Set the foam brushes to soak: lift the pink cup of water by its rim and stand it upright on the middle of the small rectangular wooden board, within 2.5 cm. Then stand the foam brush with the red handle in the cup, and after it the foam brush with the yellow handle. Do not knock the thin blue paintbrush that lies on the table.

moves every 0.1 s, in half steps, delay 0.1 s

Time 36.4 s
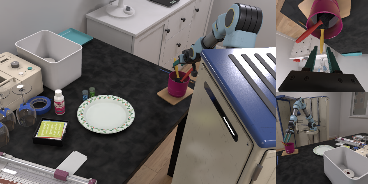C538 R572715592482572567403500474031e597605487

R509458479490500497500
R504474484492500499500
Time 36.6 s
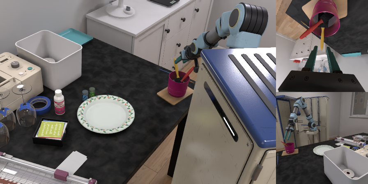C538 R573710590483575564403500474031e599603483

R499478488492498499500e484490480
R501478488492498499500e480490479
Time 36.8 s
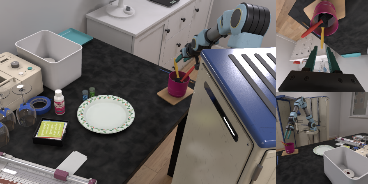C538 R573708589484576562403500475031e597602481

R501476488494498499500e480488479
R504478486494500499500
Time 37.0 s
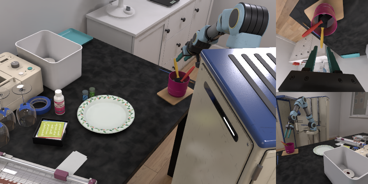C538 R573705587484578560404500474031e595601478

R506480487492500499500
R506468483488500497500
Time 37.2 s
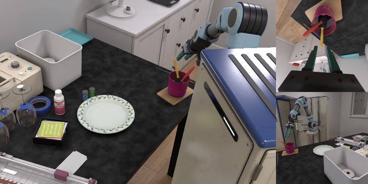C538 R574703586484580558404500474031e594600476

R510448471483500494500e467486460
R510442467485500494500e467486456
